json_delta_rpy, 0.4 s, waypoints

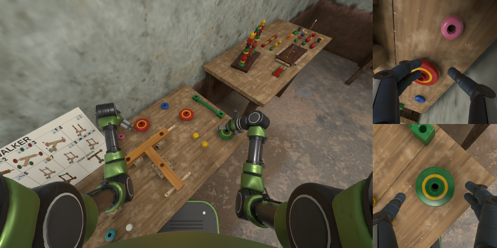R 552 -247 72, 34 0 -94, 0 -100 0, 109, tips 0 -64 145, 12 62 147, -12 62 147. L 584 354 67, 12 -28 -95, 53 83 -18, 47, tips 0 33 145, 12 -32 146, -12 -32 146. Base. Head 0 57. Camera 103 0 841, 54 0 -84, 0 -100 0

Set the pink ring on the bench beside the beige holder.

{"right": {"position": {"x": 0.1, "y": -0.1, "z": -0.1}, "thumb": {"thumb_x": 0.0, "thumb_y": -0.3, "thumb_z": -0.1}, "index": {"index_x": 0.0, "index_y": 0.4, "index_z": -0.1}, "middle": {"middle_x": 0.0, "middle_y": 0.4, "middle_z": -0.1}}, "left": {"position": {"x": -43.3, "y": 49.5, "z": -17.1}, "rotation": {"roll": 15.8, "pitch": 7.5, "yaw": -8.1}, "thumb": {"thumb_x": 0.0, "thumb_y": 0.3, "thumb_z": 0.0}, "index": {"index_x": 0.0, "index_y": -0.3, "index_z": 0.4}, "middle": {"middle_x": 0.0, "middle_y": -0.3, "middle_z": 0.4}}}
